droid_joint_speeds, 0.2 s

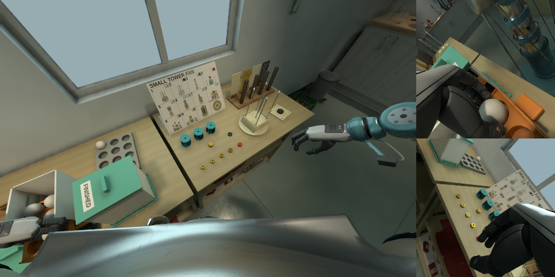R joints 1 104 -26 119 129 -31 -63, 340 -353 253, 3 2 -100, 51 86 3, 25, tips 15 27 125, 21 67 125, 5 67 125. L joints -45 37 53 107 93 -96 -95, 144 478 162, 0 0 -100, -32 95 0, 44, tips 15 -17 125, 21 -77 125, 4 -76 126. Torso joints 409. Base. Head -3 55. Camera 110 -4 675, 57 -3 -82, -5 -100 0

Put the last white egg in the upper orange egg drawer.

[0.00, 0.00, 0.00, 0.00, 0.00, 0.00, 0.00, 0.73, 0.000, 0.000, 0.000, 0.000, 0.000, 0.000, 0.000, 0.000, 0.000, -0.03, 0.02, 0.09, 0.07, 0.06, -0.05, 0.07, 0.54, 0.000, 0.000, 0.000, 0.000, 0.000, 0.000, 0.000, 0.000, 0.000, 0.000, 0.000, 0.000, 0.00, 0.00, 0.00]
